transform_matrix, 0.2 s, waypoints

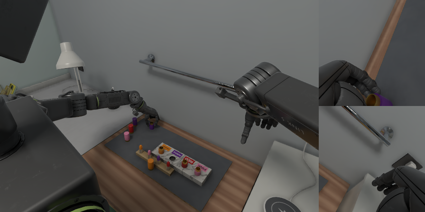R 541 -174 1133, 0 0 -100, 100 0 0, 81, tips 13 -10 103, 18 89 104, 3 90 105, -11 90 102, -24 88 86. L 638 349 819, 0 0 -100, -86 50 0, 22, tips 13 -20 105, 21 -54 106, 5 -55 106, -8 -34 56, -18 -33 50. Base. Camera 79 -296 1478, 58 61 -54, 72 -70 -1
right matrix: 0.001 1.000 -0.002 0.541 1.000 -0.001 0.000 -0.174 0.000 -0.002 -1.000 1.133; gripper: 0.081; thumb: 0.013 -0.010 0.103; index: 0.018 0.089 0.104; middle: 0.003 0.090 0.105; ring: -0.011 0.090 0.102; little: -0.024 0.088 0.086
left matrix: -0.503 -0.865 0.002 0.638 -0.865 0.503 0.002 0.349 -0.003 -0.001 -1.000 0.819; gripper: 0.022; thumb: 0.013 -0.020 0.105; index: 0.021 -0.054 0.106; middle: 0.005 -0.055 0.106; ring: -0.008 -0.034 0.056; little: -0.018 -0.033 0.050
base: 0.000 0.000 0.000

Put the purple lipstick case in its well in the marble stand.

right matrix: 0.001 1.000 -0.003 0.541 1.000 -0.001 0.000 -0.173 0.000 -0.003 -1.000 1.133
left matrix: -0.503 -0.865 0.002 0.638 -0.865 0.503 0.002 0.349 -0.003 0.000 -1.000 0.819; gripper: 0.006; thumb: 0.014 -0.032 0.102; index: 0.019 -0.051 0.105; middle: 0.005 -0.049 0.104; ring: -0.008 -0.034 0.054; little: -0.017 -0.033 0.049
